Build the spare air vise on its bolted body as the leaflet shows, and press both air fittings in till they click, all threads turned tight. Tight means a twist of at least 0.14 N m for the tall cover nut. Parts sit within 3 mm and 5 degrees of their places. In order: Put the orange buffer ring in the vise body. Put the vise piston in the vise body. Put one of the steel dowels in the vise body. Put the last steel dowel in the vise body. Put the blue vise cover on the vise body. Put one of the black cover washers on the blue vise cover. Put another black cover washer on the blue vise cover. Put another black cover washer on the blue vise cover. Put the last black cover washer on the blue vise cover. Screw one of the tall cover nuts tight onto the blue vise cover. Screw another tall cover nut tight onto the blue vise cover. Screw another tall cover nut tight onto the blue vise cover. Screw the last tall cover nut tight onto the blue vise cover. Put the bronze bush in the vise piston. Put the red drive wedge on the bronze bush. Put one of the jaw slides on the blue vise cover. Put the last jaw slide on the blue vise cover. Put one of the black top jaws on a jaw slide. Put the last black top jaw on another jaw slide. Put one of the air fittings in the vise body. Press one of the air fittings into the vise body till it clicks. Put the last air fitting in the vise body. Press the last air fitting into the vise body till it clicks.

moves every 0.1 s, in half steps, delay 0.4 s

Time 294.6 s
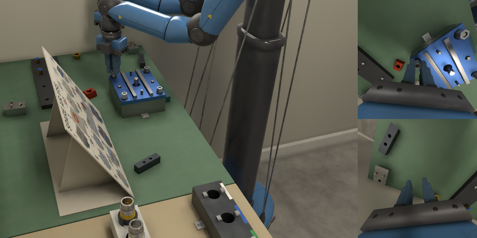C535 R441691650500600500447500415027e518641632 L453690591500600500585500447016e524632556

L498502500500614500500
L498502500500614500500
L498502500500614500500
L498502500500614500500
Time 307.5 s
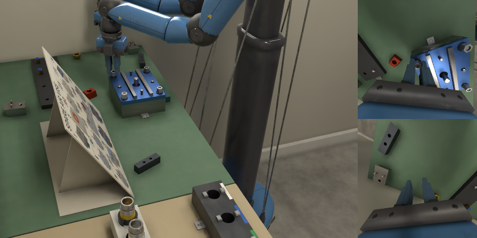C535 R441691650500600500447500415027e518641632 L453691591500600500596500470016e525632556

L498500500500614500500
L498500500500614502500
L498500500500612500500
L498500500500612500500
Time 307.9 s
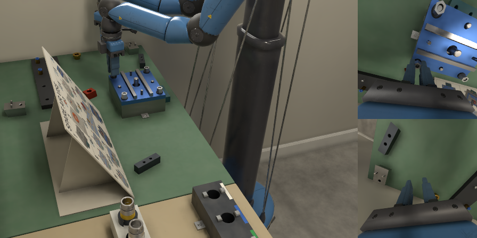C535 R441691650500600500447500415027e518641632 L453691591500600500539500408016e525632556

L498500500500614502500
L498500500500614500500
L498500500500614500500
L498500500500614500500
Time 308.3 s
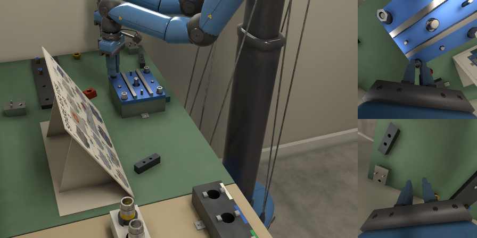C535 R441691650500600500447500415027e518641632 L453691590500600500454500411016e524632556

L498500500500614500500
L498500500502614500500
L498500500502612500500
L498500500500612500500
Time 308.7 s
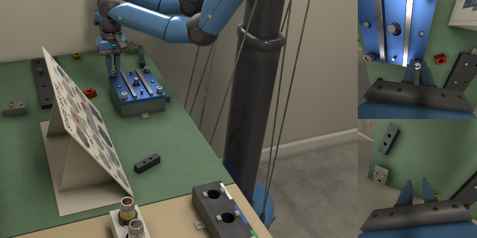C535 R441691650500600500447500415027e518641632 L453691590500600500402500478016e524632556

L500500500500614500500
L500500500500614500500
L500500500500606500500
L500500500500566500500
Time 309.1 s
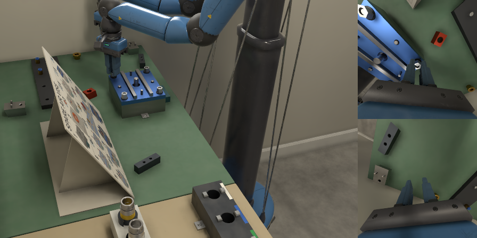C535 R441691650500600500447500415027e518641632 L453691590500600500420500560016e524632556

L500500500500522500500
hold
hold
L500500500500500500511
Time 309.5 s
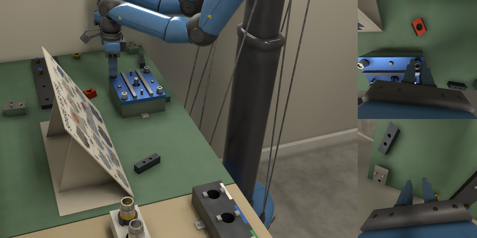C535 R440691650500600500447500415027e518641632 L452691591500600500493500600016e525632556

hold
hold
hold
hold
hold
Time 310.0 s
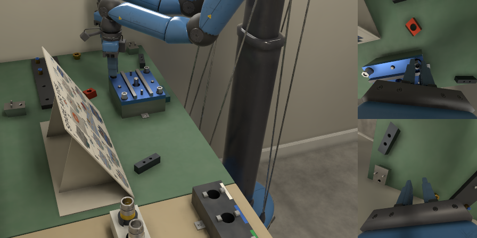C535 R441691650500600500447500415027e518641632 L452691591500600500503500600016e525632556

L500498500500474500500
L500498500500428500500
L500500500500396500500
L500500500500388500500
L500500500500386500500
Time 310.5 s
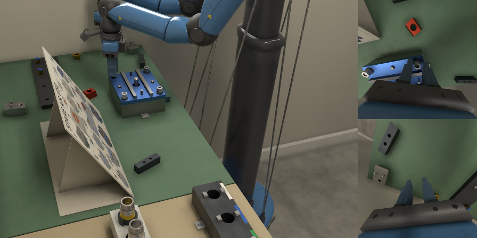C535 R440691650500600500447500415027e518641632 L452691591500600500503500600027e525632556

L500500500500386500500
L500500500500386500500
L500498500500386500500
L502498500500386500500
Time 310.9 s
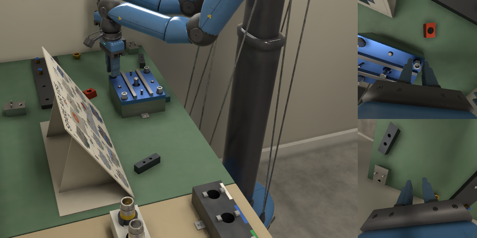C535 R441691650500600500447500415027e518641632 L452691591500600500438500579027e524632556

L502500500500386500500
L500500500500388500500
L500500500500388500500
L500500500500386500500
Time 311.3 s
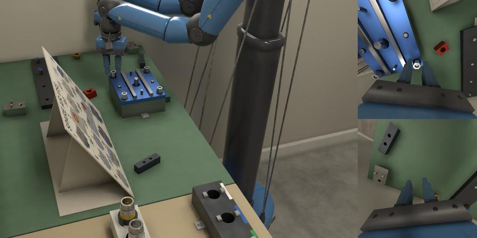C535 R441691650500600500447500415027e518641632 L452691591500600500400500503027e524632556

L500500500500386500500
L500500500500388500500
L500498500500388500500
L500498500500386500500
